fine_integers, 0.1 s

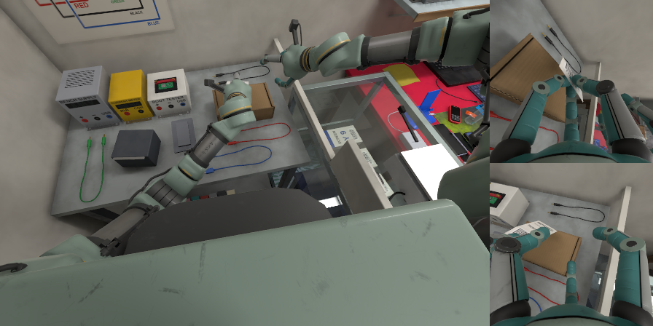R 659 -211 199, 72 34 -60, 4 -89 -46, 75, tips 0 -45 147, 39 23 146, -39 23 147. L 636 -79 157, 90 -12 -42, 42 -6 91, 0, tips 0 9 147, 6 -3 147, -7 -4 146. Base. Head -10 62. Camera 90 -13 649, 45 -8 -89, -17 -99 0
65888,-21108,19947,-24638,2099,-10635,7451,0,-4547,14679,3918,2257,14644,-3902,2258,14654,63604,-7880,15729,16017,14018,8920,0,0,916,14677,579,-350,14659,-675,-409,14629,0,0,0,-1680,10888

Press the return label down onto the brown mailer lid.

67192,-20443,20071,-24624,1971,-10561,7485,0,-4581,14682,3961,2296,14647,-3881,2265,14658,63942,-9167,15554,15443,14956,9529,0,0,393,14427,53,-12,14347,-217,-124,14364,-1,-8,-6,-1679,10886
